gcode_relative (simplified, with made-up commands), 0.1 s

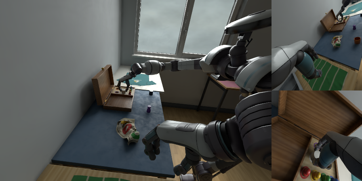R 797 -393 842, -1 2 -100, 100 -8 -1, 32, tips 21 31 153, 31 81 155, 6 84 155. L 535 490 1081, 7 -5 -100, -82 57 -8, 50, tips 21 -23 153, 30 -93 154, 6 -93 154. Base. Camera 626 728 1401, 4 -90 -44, -99 -8 7

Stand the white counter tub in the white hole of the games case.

T1 G91 G1 X-0.2 Y-0.2 Z-2.1 A0.0 B0.0 C0.0 S17.3
T2 G91 G1 X0.0 Y0.0 Z0.0 A0.0 B0.0 C0.0 S49.4
